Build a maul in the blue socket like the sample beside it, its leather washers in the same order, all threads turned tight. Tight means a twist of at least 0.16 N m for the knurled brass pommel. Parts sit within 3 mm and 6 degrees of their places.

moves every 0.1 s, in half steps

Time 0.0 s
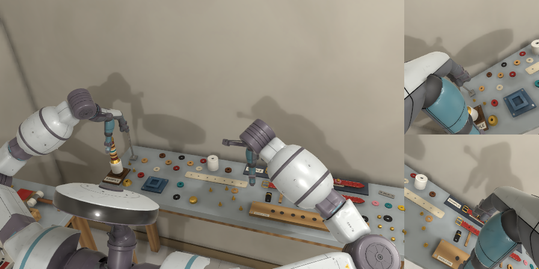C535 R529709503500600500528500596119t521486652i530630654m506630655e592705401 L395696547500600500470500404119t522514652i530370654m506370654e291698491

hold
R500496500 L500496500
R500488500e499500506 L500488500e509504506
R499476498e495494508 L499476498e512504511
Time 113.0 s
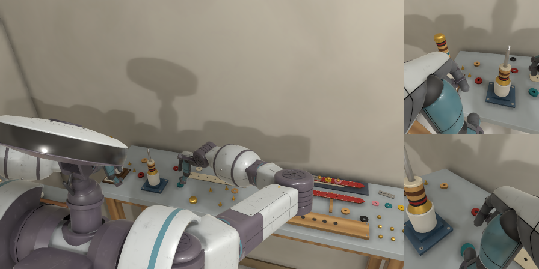C535 R452764557458591495488500599029t524523633i524593635m509554593e550688448 L395733531541591509521500402029t524476633i525408635m509446593e274650465

R507552496500514500500
R499528498
hold
R500500500
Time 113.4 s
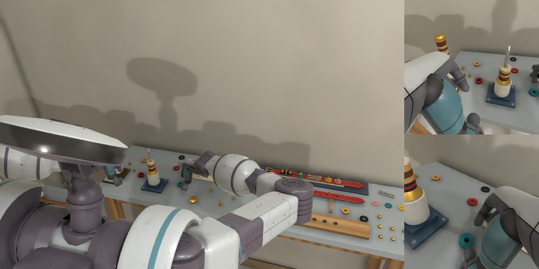C535 R453771557458591498494500600029t524523633i524593635m509554593e550693446 L395733531541591509521500402029t524476633i525408635m509446593e274650465

hold
R500502500t500502500i500498500
R491512501t500505500i500495500e493502507
R481522500e487510509
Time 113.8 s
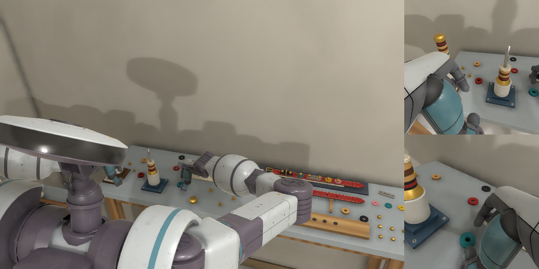C535 R452773557458591498494500600025t524526633i525589635m509554593e549693446 L395733531541591509521500402029t524476633i525408635m509446593e274650465

R481526500t500505500i501495500e485514507
R490520499500502500500i501495500
R497512499t500503500i501495500
Rt500502500i500495500
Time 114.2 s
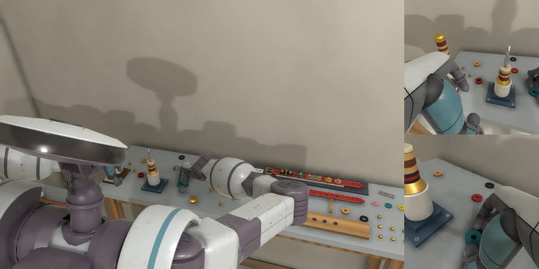C535 R450776557458591498495500600018t524531633i526583635m509554593e547695447 L395733531541591509521500402029t524476633i525408635m509446593e274650465

Rt500502500i500495500
Rt500503500i501495500
Rt500499500i500499500
Rt500501500i500498499m500500499
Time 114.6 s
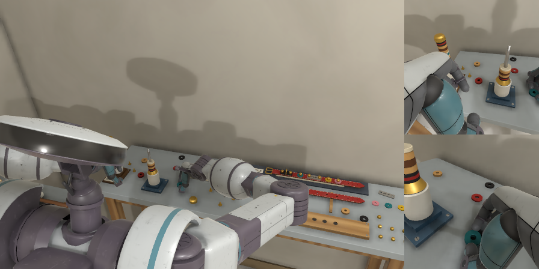C535 R450776557458591498495500600015t524531633i526580636m509554593e547695447 L395733531541591509521500402029t524476633i525408635m509446593e274650465

Rt500503499i500497498m500500496
R499498498t500505499i501495498
R499482498m500500496
R498460501t500504499i501494498m500500496
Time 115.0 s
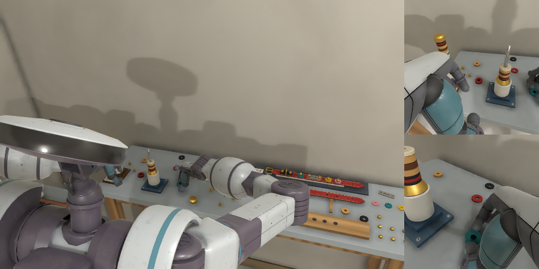C535 R450774556458591498495500600013t524533633i526579635m509554588e547695447 L395733531541591509521500402029t524476633i525408635m509446593e274651465

R492434503t500502499i501496499m500500496
R482420502i500497499m500500496e508458512
R471410502m500500497e500452519
R460410504t500501499e494456523
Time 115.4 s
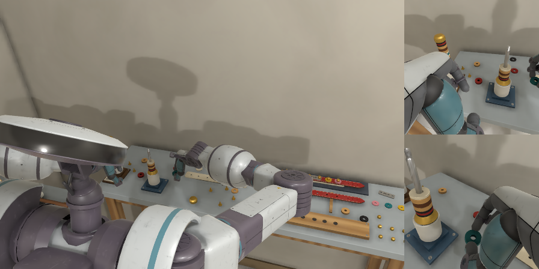C535 R446757557458591498495499600013t524534633i526580635m509554583e549688449 L395732531541591509521500402029t524476633i525408635m509446593e274650465

R454412506e488460526
R451414505
R452410507
R453410504m500500501e481456529
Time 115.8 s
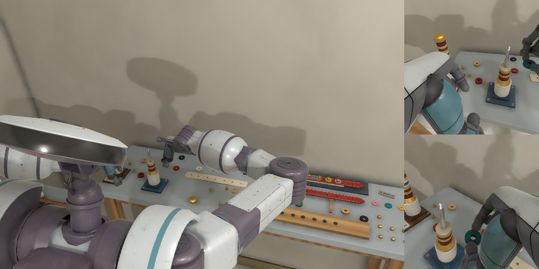C535 R436738558458591498495500600013t525533633i526580635m509554583e546680454 L395733531541591509521500402029t524476633i525408635m509446593e274650465

R456414505e480454527
R458422505e480458525
R466440503
R478458502
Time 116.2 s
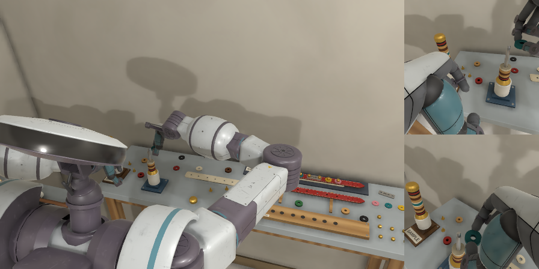C535 R428724559458591498495500600013t525533633i526580635m509554584e542671459 L395733531541591509521500402029t524476633i525408635m509446593e274650465

R489476502
hold
hold
hold
R487502501
